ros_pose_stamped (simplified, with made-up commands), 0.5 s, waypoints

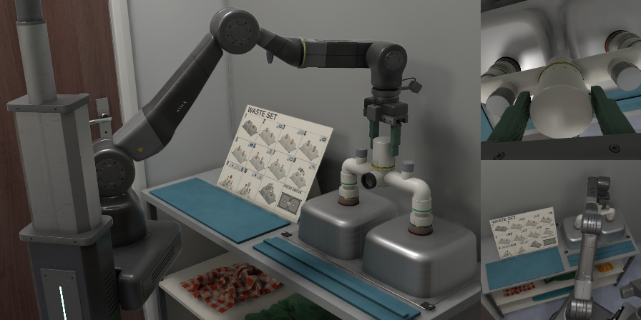R 311 -630 293, 0 0 -100, -74 -67 0, 63. Base. Camera -1185 -648 781, 91 24 -33, 24 -97 -5
pose: {position: {x: 0.3112, y: -0.6295, z: 0.2934}, orientation: {x: -0.913, y: 0.407, z: -0.001, w: 0.002}}
gripper: {position: 0.0626}
base: {forward: 0.0000, left: 0.0000, turn_left: 0.000}

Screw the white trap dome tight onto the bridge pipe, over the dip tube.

pose: {position: {x: 0.3112, y: -0.6300, z: 0.2934}, orientation: {x: -1.000, y: -0.021, z: 0.001, w: 0.001}}
base: {forward: 0.0000, left: -0.0001, turn_left: 0.000}
